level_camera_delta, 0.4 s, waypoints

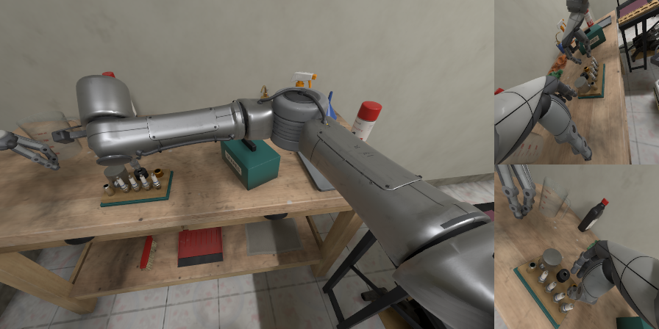R -306 358 411, 0 100 0, -47 0 88, 27, tips 15 29 134, 26 72 135, 7 72 136, -11 43 71. L -533 339 331, 0 100 1, -73 1 -68, 104, tips 9 10 133, 25 -112 135, 6 -113 135, -11 -113 131. Base. Head -8 42. Camera 641, 0 67 74, 100 0 0

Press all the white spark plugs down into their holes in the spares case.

R500521500500500500501t500500500i500500500m500500500r500500500 L500500500t500500500m500500500 B500500500
